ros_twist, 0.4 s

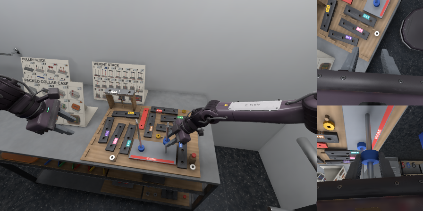R 502 -77 154, -3 65 -76, -100 -5 0, 33. L 469 294 358, 21 -32 -92, -97 -15 -17, 45. Base. Camera 138 -5 762, 71 -5 -70, -7 -100 0

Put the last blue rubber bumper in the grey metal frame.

right_twist: {linear: {x: 0.001, y: 0.000, z: -0.188}, angular: {x: 0.00, y: 0.00, z: 0.00}}
right_gripper: {position: 0.000}
left_twist: {linear: {x: 0.000, y: 0.000, z: 0.000}, angular: {x: 0.00, y: 0.00, z: 0.00}}
left_gripper: {position: 0.045}
cmd_vel: {linear: {x: 0.000, y: 0.000}, angular: {z: 0.000}}
